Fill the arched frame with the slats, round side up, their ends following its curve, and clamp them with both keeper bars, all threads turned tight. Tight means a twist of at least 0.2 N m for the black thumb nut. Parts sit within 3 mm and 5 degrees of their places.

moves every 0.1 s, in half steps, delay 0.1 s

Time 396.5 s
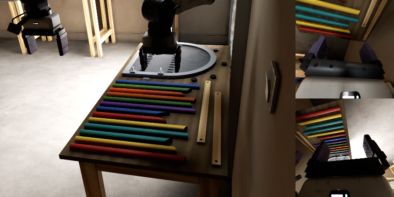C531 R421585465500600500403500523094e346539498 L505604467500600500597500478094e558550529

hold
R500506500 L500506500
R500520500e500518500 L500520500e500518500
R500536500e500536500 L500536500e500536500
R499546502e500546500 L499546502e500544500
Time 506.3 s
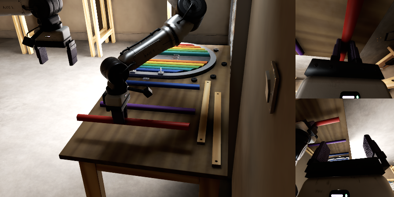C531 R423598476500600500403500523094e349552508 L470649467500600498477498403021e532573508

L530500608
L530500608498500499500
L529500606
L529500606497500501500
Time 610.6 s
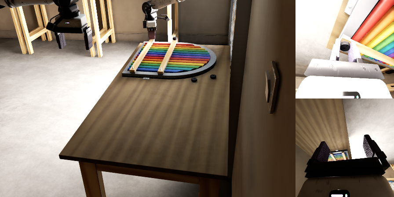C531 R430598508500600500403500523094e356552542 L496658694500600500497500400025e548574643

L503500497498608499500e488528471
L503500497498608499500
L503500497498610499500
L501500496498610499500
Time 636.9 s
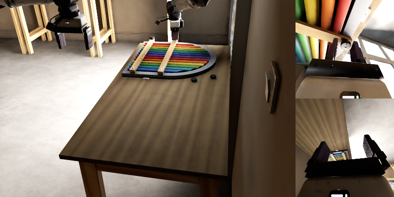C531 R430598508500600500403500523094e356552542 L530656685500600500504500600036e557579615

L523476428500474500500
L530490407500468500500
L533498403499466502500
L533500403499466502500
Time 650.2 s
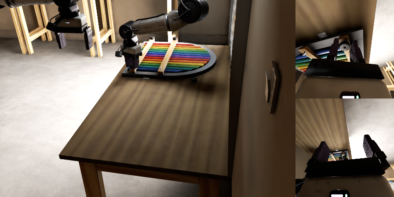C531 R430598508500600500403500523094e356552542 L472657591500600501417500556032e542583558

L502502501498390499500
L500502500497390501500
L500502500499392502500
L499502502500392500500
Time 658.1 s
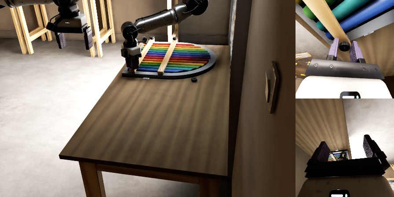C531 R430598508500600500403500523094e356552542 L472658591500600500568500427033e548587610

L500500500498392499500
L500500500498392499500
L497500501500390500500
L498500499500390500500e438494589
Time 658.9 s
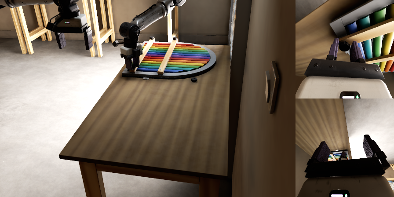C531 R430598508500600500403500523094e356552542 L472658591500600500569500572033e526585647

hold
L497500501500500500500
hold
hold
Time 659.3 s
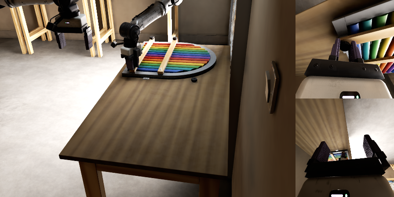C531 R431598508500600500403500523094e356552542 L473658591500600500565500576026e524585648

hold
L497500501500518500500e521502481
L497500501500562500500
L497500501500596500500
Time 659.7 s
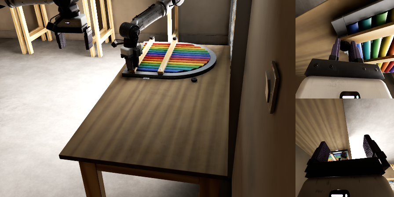C531 R431598508500600500403500523094e356552542 L473658591500600500573500568026e526585647

L497500501500608500500
L499500502500610500500e564508405
L499500502500610500500
L499500502500610500500
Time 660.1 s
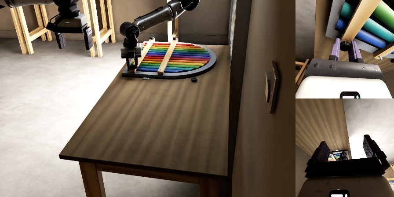C531 R430598508500600500403500523094e356552542 L472658590500600500600500493026e541587628

L501500503500610500500
L501500503500608500500
L501500503500608500500
L501500503501608498500
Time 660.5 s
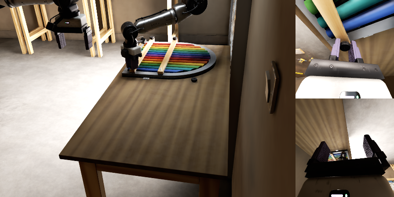C531 R430598508500600500403500523094e356552542 L472658591500600499562500421026e548588610

L504500501501610498500
L504500501501610498500
L504500501501610498500
L504500501500608500500e496494427
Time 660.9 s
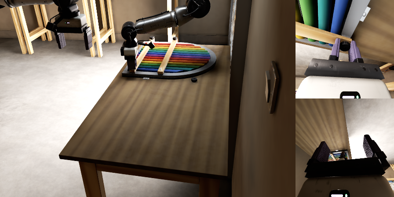C531 R430598508500600500403500523094e356552542 L472658591500600500483500401026e550587593

L503500499500608500500
L503500499501610498500
L503500499500610500500
L503500499500608500500
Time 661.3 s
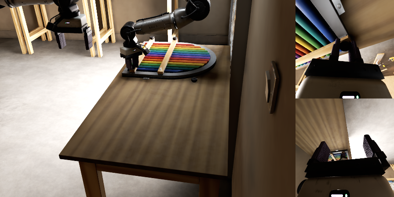C531 R430598508500600500403500523094e356552542 L472658591500600500415500447026e549586578

L503500499498608499500
L501500498498610499500
L501500498500610500500
L501500498500610500500
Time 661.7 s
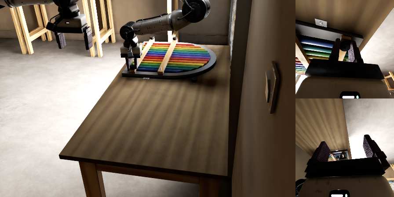C531 R430598508500600500403500523094e356552542 L472658591500600500404500527026e545584566

L499500497500610500500
L499500497500608500500
L499500497500608500500
L498500499500592500500
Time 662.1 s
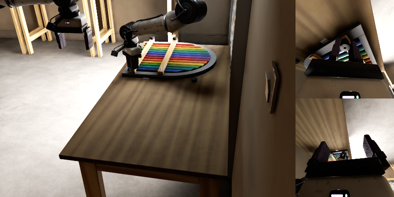C531 R430598508500600500403500523094e356552542 L473658591500600500455500589026e538582552

L498500499500550500500
hold
hold
L498500499500500500500
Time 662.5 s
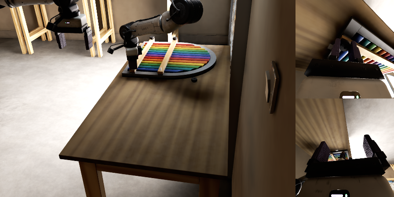C531 R431598508500600500403500523094e356552542 L473658591500600500486500599026e533580545

L498500499500500500510
L498500499500500500507
hold
hold
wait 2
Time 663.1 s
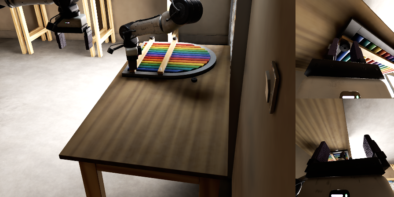C531 R430598508500600500403500523094e356552542 L472658591500600500486500599033e533580545

L500500500500482500500
L500500500500440500500
L501500503500404500500
L501500503500392500500
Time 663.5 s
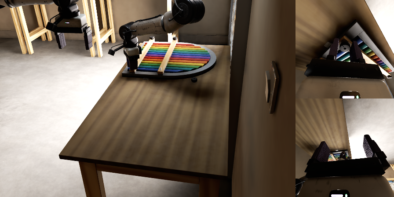C531 R430598508500600500403500523094e356552542 L472658591500600500457500590033e535581549

L500500500500392500500
L501500498498392499500
L500500500498390499500
L499500502500390500500
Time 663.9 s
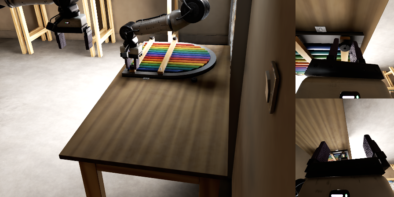C531 R431598508500600500403500523094e356552542 L472658591500600500404500529033e544584562

L500500500500392500500
L500500500498392499500
L500500500498392499500
L500500500500390500500e512504554
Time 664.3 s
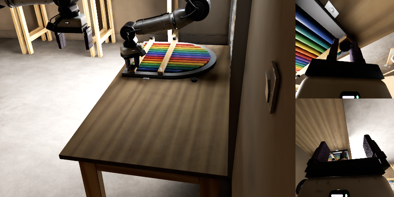C531 R431598508500600500403500523094e356552542 L472658591500600500415500448033e548586576

L500500500499390502500
L498500499498392499500
L499500502500392500500
L500500500500392500500
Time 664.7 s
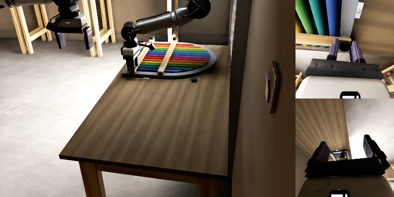C531 R431598508500600500403500523094e356552542 L472658591500600500481500402033e550587589

L500500500500390500500
L497500501498390499500
L500500500498392499500
L500500500500392500500
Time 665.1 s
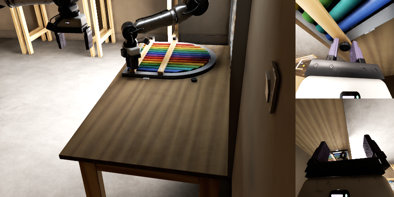C531 R430598508500600500403500523094e356552542 L472658591500600500560500420033e549588605

L500500500500390500500e477500579
L499500502500390500500
L500500500498392499500
L500500500498392499500
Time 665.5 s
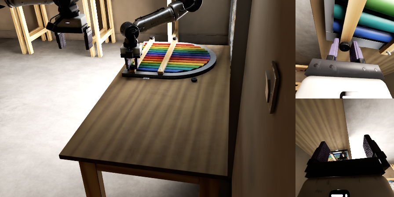C531 R431598508500600500403500523094e356552542 L472658591500600500600500492033e544587623

L500500500500408500484
L500500500500452500500
hold
hold
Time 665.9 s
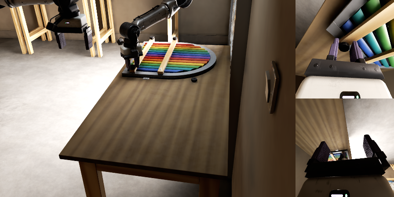C531 R430598508500600500403500523094e356552542 L473658591500600500590500543030e534586639

hold
L500500500500500500500
L500500500500518500500
L500500500500560500500e539504443
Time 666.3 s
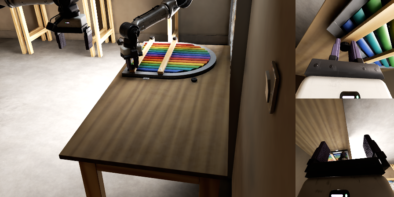C531 R430598508500600500403500523094e356552542 L472658591500600500591500542026e534586639

L500500500500596500500
L500500500500608500500
L500500500500610500500
L500500500500610500500
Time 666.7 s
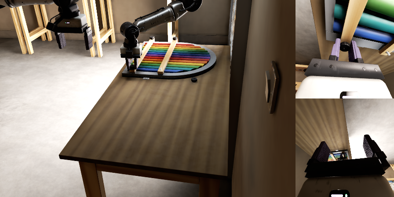C531 R431598508500600500403500523094e356552542 L472658591500600500596500473026e543587623

L500500500500610500500
L500500500500610500500
L500500500500610500500
L500500500500610500500e509498419
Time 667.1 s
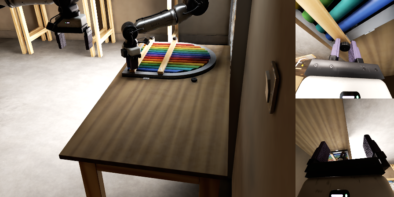C531 R431598508500600500403500523094e356552542 L472658591500600500544500410026e549587605

L500500500500610500500
L500500500500608500500
L500500500500608500500
L500500500500610500500
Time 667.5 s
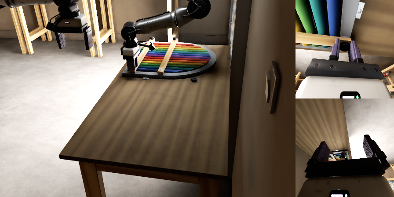C531 R431598508500600500403500523094e356552542 L472658591500600500463500407026e550587589

L500500500500610500500
L500500500500610500500
L500500500500610500500
L500500500500608500500
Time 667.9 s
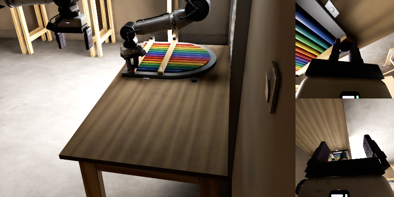C531 R430598508500600500403500523094e356552542 L472658591500600500406500465026e548586575

L500500500500608500500
L500500500500610500500
L500500500500610500500e469488433
L500500500500608500500
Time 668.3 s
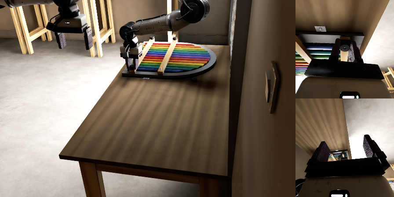C531 R431598508500600500403500523094e356552542 L472658591500600500411500546026e543584562

L500500500500608500500
L500500500500610500500
L500500500500592500500
L502500501500548500500
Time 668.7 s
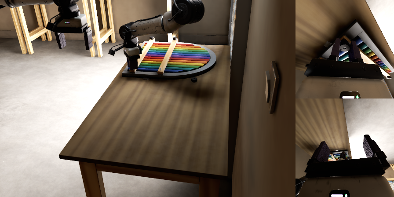C531 R430598508500600500403500523094e356552542 L472658591500600500474500596026e535581548

L502500501500514500500
hold
hold
L502500501500498500510
L502500501500498500507
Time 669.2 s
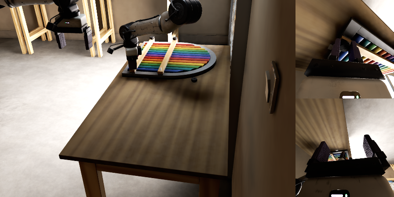C531 R430598508500600500403500523094e356552542 L472658591500600500487500599026e532580545

hold
L500500500
L498500499500482500500
L498500499500440500500
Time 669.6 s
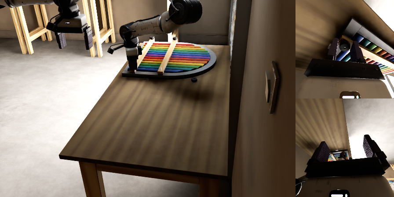C531 R431598508500600500403500523094e356552542 L472658591500600500485500599034e532580545

L499500502500406500500
L501500503500394500500
L500500500500392500500
L501500498500392500500
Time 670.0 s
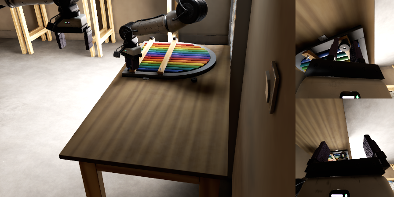C531 R430598508500600500403500523094e356552542 L472658591500600500425500566033e539582555

L500500500500392500500
L500500500498392499500
L500500500498392499500
L500500500499392502500
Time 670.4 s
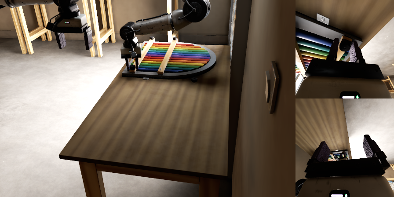C531 R430598508500600500403500523094e356552542 L472658591500600500401500489033e546585568

L500500500500394500500
L500500500500394500500
L498500499498392499500
L499500502498392499500
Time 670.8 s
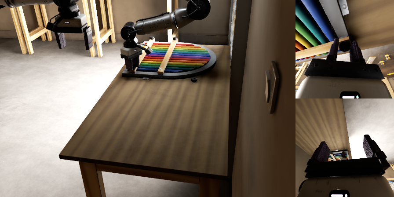C531 R430598508500600500403500523094e356552542 L472658591500600500440500420033e549586581

L499500502500392500500
L500500500500392500500
L500500500500392500500e497504562
L500500500498394499500
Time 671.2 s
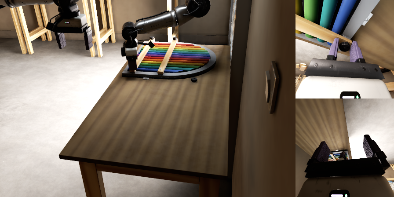C531 R431598508500600500403500523094e356552542 L472658591500600501519501402033e550587596

L501500498498394499500
L499500502500392500500
L499500502500392500500
L500500500500392500500
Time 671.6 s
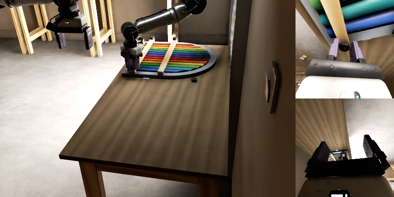C531 R431598508500600500403500523094e356552542 L472658591500600500585500447033e547588612

L498500499498392499500
L498500499498394499500e454496586
L499500502500410500484
L502500501500452500500
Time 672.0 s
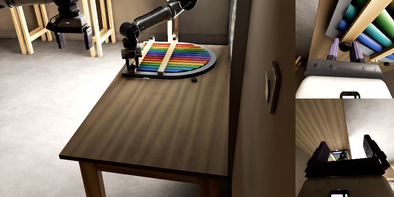C531 R430598508500600500403500523094e356552542 L472658591500600500597500524033e539587631

hold
L501500498498500499500
hold
hold
L501500498500516500500
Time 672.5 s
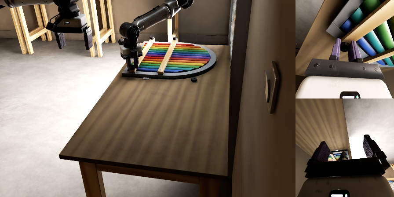C531 R430598508500600500403500523094e356552542 L472658591500600500593500537024e535587636

L501500498500556500490
L501500498500590500500
L501500498500602500500e545504411
L501500498500602500500
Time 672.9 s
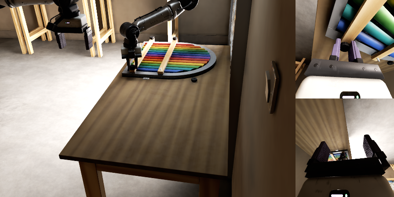C531 R431598508500600500403500523094e356552542 L472658591500600500600500500024e541587628

L500500500500602500500
L500500500500602500500
L500500500500602500500
L500500500500602500500
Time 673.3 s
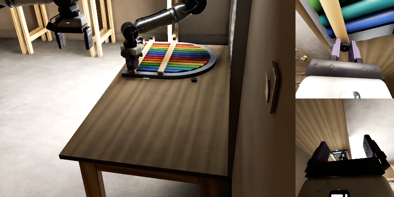C531 R431598508500600500403500523094e356552542 L472658591500600500572500430024e548588610

L500500500500602500500
L500500500500602500500
L500500500500602500500e500496429
L500500500500602500500
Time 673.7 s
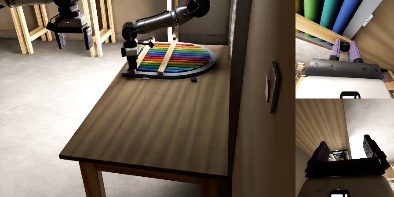C531 R431598508500600500403500523094e356552542 L472658591500600500502500400024e550587595

L500500500500600500500
L500500500500600500500
L499500502500602500500
L499500502500602500500
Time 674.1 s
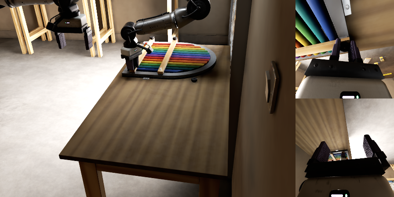C531 R430598508500600500403500523094e356552542 L472658591500600500431500427024e549586581

L499500502500600500500
L499500502500600500500
L499500502500600500500
L501500503500602500500
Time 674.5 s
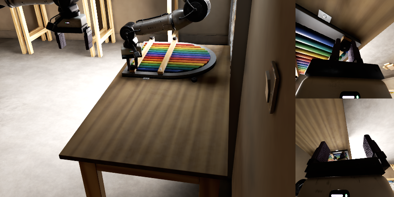C531 R430598508500600500403500523094e356552542 L472658591500600500400500496024e546585569

L501500503500602500500
L501500503500600500500
L502500501500600500500e461488437
L502500501500602500500
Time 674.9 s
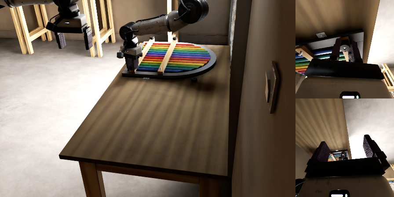C531 R430598508500600500403500523094e356552542 L472659591500600500425500567024e540583557

L502500501501604498500
L502500501501588498500
L502500501500548500500
L500500500500516500490
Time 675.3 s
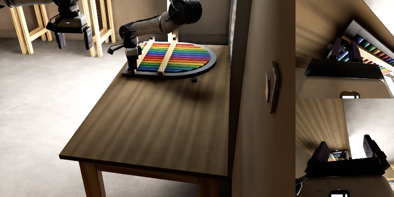C531 R430598508500600500403500523094e356552542 L472659591500600500488500599026e531580544

hold
hold
hold
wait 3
L500500500500514500500
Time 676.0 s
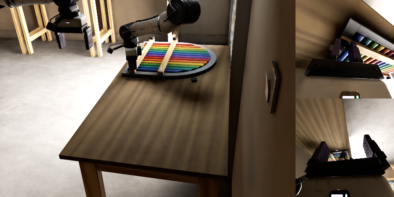C531 R431598508500600500403500523094e356552542 L473659591500600500494500600026e530580543

L500500500500528500500
L498500499500534500500
L500500500500534500500
L500500500500522500500
